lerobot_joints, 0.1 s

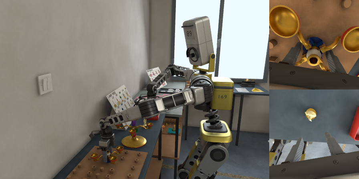R joints 97 50 -117 115 -95 68 -132, 387 -204 112, 1 0 -100, 30 -95 0, 54. L joints 80 36 -110 58 97 -64 21, 545 308 30, 0 1 -100, -1 -100 -1, 63. Torso joints 419. Base. Camera 126 1268 674, 25 -94 -24, -97 -25 -1
{"right_j1.pos": 97.3, "right_j2.pos": 49.8, "right_j3.pos": -117.5, "right_j4.pos": 115.1, "right_j5.pos": -95.3, "right_j6.pos": 68.0, "right_j7.pos": -132.2, "right_grip.pos": 49, "left_j1.pos": 80.1, "left_j2.pos": 36.4, "left_j3.pos": -109.9, "left_j4.pos": 58.2, "left_j5.pos": 96.7, "left_j6.pos": -64.1, "left_j7.pos": 21.3, "left_grip.pos": 57, "t1.pos": 418.7, "forward.pos": 0.0, "left.pos": 0.0, "turn_left.pos": 0.0}

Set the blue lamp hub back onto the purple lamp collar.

{"right_j1.pos": 97.3, "right_j2.pos": 49.8, "right_j3.pos": -117.5, "right_j4.pos": 115.1, "right_j5.pos": -95.3, "right_j6.pos": 68.0, "right_j7.pos": -132.2, "right_grip.pos": 49, "left_j1.pos": 80.1, "left_j2.pos": 36.4, "left_j3.pos": -109.9, "left_j4.pos": 58.2, "left_j5.pos": 96.6, "left_j6.pos": -64.1, "left_j7.pos": 21.3, "left_grip.pos": 21, "t1.pos": 418.7, "forward.pos": -0.2, "left.pos": 0.0, "turn_left.pos": 0.0}
